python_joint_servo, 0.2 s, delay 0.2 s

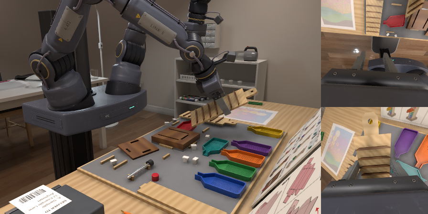R joints -10 50 15 87 -13 24 0, 572 65 133, 29 51 -81, 48 -81 -33, 79. L joints -22 13 -10 100 -15 82 16, 377 193 272, -17 0 -98, -3 -100 0, 46. Torso joints 535. Base. Camera 853 -721 354, -54 80 -28, 83 56 -1
right.servo_j([-0.177, 0.880, 0.257, 1.520, -0.234, 0.412, 0.006])
right.gripper.move(0.079)
left.servo_j([-0.385, 0.228, -0.169, 1.742, -0.267, 1.433, 0.286])
left.gripper.move(0.046)
torso.move(0.535)
base.move(0.000, 0.000, 0.000)

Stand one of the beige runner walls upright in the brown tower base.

right.servo_j([0.200, 0.872, 0.619, 1.703, -0.253, 0.249, -0.348])
right.gripper.move(0.069)
left.servo_j([-0.385, 0.228, -0.169, 1.742, -0.268, 1.433, 0.286])
